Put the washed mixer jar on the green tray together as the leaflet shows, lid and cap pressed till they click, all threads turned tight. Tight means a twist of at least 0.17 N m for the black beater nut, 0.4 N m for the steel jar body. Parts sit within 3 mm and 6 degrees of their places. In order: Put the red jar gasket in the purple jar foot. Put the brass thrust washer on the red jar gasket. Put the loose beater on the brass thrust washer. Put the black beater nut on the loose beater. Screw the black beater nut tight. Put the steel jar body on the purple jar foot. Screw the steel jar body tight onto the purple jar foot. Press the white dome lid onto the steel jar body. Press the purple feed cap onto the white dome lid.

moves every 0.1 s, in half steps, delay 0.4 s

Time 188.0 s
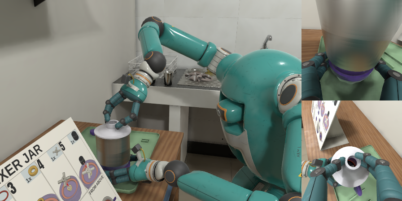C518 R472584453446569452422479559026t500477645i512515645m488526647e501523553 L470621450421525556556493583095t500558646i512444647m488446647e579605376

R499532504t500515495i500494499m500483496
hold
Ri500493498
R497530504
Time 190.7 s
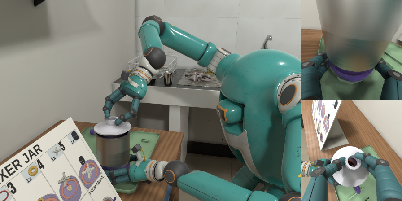C518 R472582454446570453422480559026t500478645i512515645m488527648e501522554 L470621450421525556556493583095t500558646i512444647m488446647e579605376

R500508500t500506498
Rt500507498
Rt500509497i500499500m500488497
Rt500510497i500498500m500487497
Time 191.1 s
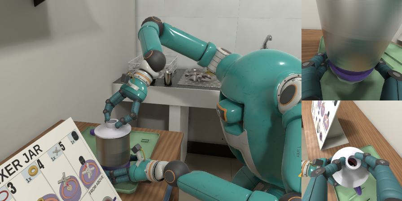C518 R472584454446570453422480559026t500478645i512515645m488527648e501522553 L470621450421525556556493583095t500558646i512444647m488446647e579605376

hold
R498506502i500498499
R498512502t500509498i500499500
R498518502
R500524502t500507498i500501500m500488497
R500530502
R498534502t500506498m500488498
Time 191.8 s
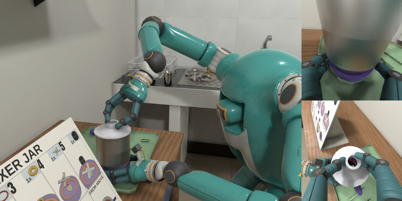C518 R472584454446570453422480559026t500478645i512515645m488527647e501522553 L470621450421525556556493583095t500558646i512444647m488446647e579605376

R497536504t500507498i500499501
Rt500510497i500496500m500484497
Rt500511496i500495499m500482495
hold
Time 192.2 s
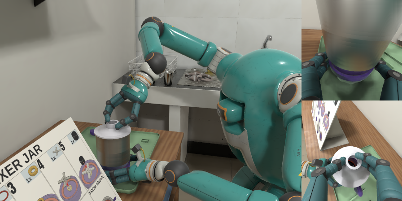C518 R472585453445568452422479559026t500479645i512516644m488528647e501523553 L470621450421525556556493583095t500558646i512444647m488446647e579605376

Rm500483496
R497532504t500512496m500483496
R497520504i500494499m500482495
R497508504t500513495
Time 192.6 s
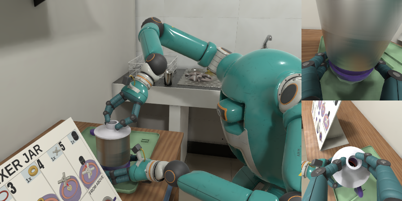C518 R472585453445567451422479559025t500479644i512516644m488528647e501524553 L470621450421525556556493583095t500558646i512444647m488446647e579605376

R497500504
R497492504
Rt500512496i500497500
Rt500511496m500484496
R500494500t500510497i500502501m500485496
Rt500509497i500502501m500486497
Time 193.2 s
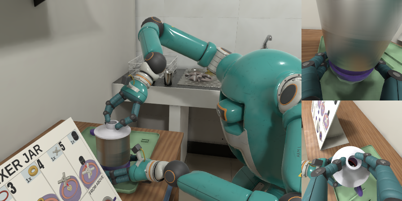C518 R472585453446569452422479559024t500479644i512514644m488528647e501523553 L470621450421525556556493583095t500558646i512444647m488446647e579605376

Rt500506498m500490498
R500494500t500503499i500499500m500497499
Rt500500499i500500499m500501500
R500492500t500499500i500501500m500503500
R499490504t500498500i500503500m500504500
R496476516t500497500i500505501m500505500
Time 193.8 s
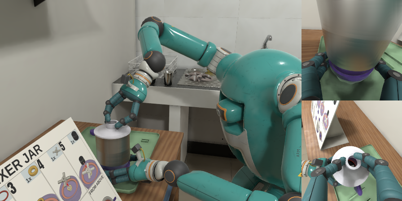C518 R472584454446570453422480559025t500478645i512513644m488527648e501523553 L470621450421525556556493583095t500558646i512444647m488446647e579605376

R491462533500502498500t500489500i500516502m500508499
R482466566500504498500t500491500i500517502m500504499e515482563
R474480595500504500500m500500499e519490590
R467494610500506500500i500508501e521502602
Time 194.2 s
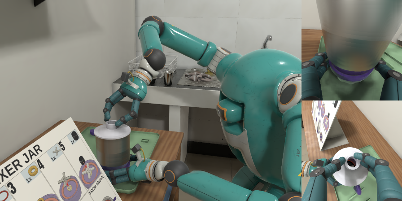C518 R472581454446570453422480559029t500476645i512514644m488530648e502521555 L470621450421525556556493583095t500558646i512444647m488446647e579605376

R467500614500506498500i500504501e525512605
R467500612500506498500e531514602
R467500614500506498500e538518599
R469502615i500501500e543522591
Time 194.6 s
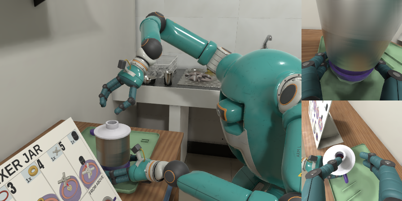C518 R468575467445570454423480561048t500467645i512528646m488535647e505518568 L470621450421525556556493583095t500558646i512444647m488446647e579605376

R467504614500506500500e547524588
R467508612500506500500e549526578
R467518610500506498500e548526568
R471544597502506498500
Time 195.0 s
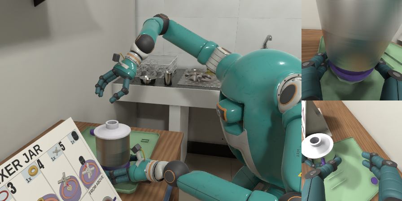C518 R461575492444570456426481564049t500466645i512532647m488534647e511522590 L470621450421525556556493583095t500558646i512444647m488446647e579605376

R476572579502506500500
R484596554500506500500
R489610535500506500500
R493608519500506500500
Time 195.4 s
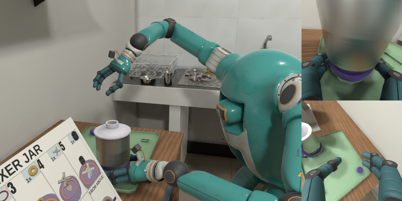C518 R454577517443570458428482567050t500466645i512533647m488533647e522527608 L470621450421525556556493583095t500558646i512444647m488446647e579605376

R494598511
R495572507500502500500
R495546503e485508490
R496524499500502500500e489500490
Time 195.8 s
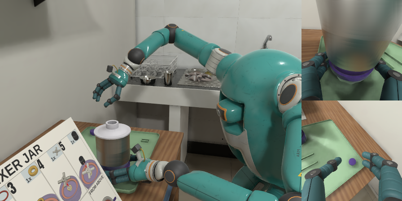C518 R450596531441571461431482570050t500466645i512533647m488533647e525534613 L470621450421525556556493583095t500558646i512444647m488446647e579605376

R496512497e494504497
R498506500
hold
hold
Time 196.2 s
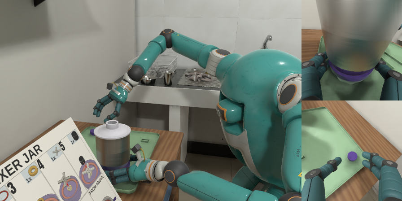C518 R449613533440571462433482572050t500466645i512533647m488533647e520539611 L470621450421525556556493583095t500558646i512444647m488446647e579605376

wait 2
R485510492
R472522486
R466534483
R470540485
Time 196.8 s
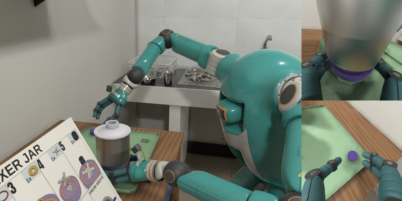C518 R448614532440571462433482572050t500466645i512533647m488533647e520540611 L470621450421525556556493583095t500558646i512444647m488446647e579605376

R481538491
R492532497
R498518500
hold
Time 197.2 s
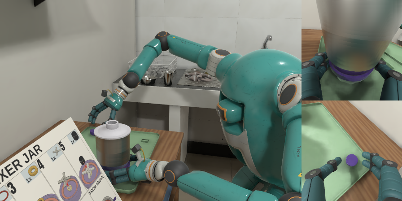C518 R443620529440571462433482572050t500466645i512533647m488533647e515542607 L470621450421525556556493583095t500558646i512444647m488446647e579605376

hold
hold
Rt500504500i500496500m500496500
Rt500511500i500488500m500488500
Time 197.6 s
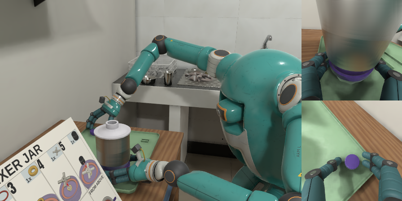C518 R441625529440571462433482572050t500466645i512533647m488533647e512546605 L470621450421525556556493583095t500558646i512444647m488446647e579605376

Rm500488500
Rt500504499i500496499m500497499
Rt500509498i500493498m500493498
Rt500515495i500490496m500488496
hold
Rt500514495i500492497m500485496
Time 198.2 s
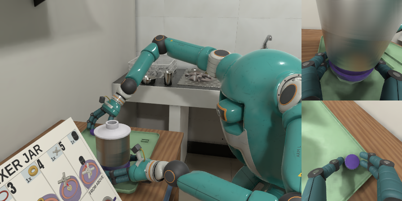C518 R441625529440571462433482572034t500474645i512525647m488526647e512546605 L470621450421525556556493583095t500558646i512444647m488446647e579605376

Rt500513496i500495499m500483496
hold
Rm500482495
R500496498m500480494
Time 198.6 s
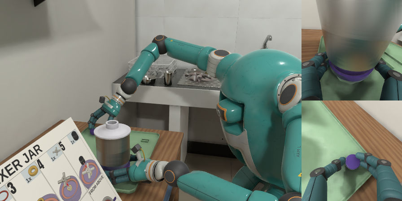C518 R441625529440571462433482572026t500478644i512516644m488526646e512546605 L470621450421525556556493583095t500558646i512444647m488446647e579605376

R501468496t500511497i500500501m500482496
R501436494500498500500t500510497i500501501m500484496e516458504
R503408492500496500500t500509497m500485496e521444505
R506388489500496498500t500508498i500502501m500486497
